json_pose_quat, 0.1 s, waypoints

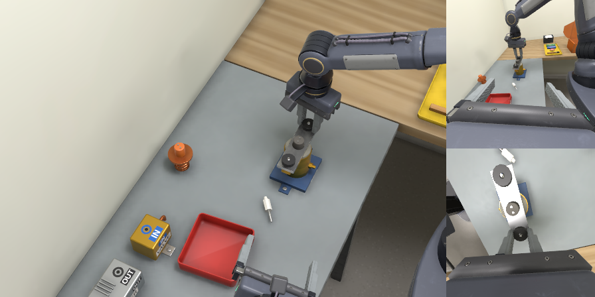R 473 -290 114, 1 1 -100, 93 -36 1, 28. L 441 106 235, 5 -95 -31, -97 3 -24, 110. Camera 348 629 1291, 20 -55 -81, -95 -30 -3
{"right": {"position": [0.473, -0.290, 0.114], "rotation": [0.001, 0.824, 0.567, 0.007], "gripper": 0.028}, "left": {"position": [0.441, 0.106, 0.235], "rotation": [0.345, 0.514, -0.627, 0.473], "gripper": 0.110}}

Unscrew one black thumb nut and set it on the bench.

{"right": {"position": [0.471, -0.290, 0.114], "rotation": [0.007, 0.650, 0.759, 0.005], "gripper": 0.000}, "left": {"position": [0.440, 0.107, 0.235], "rotation": [0.345, 0.513, -0.628, 0.473]}}
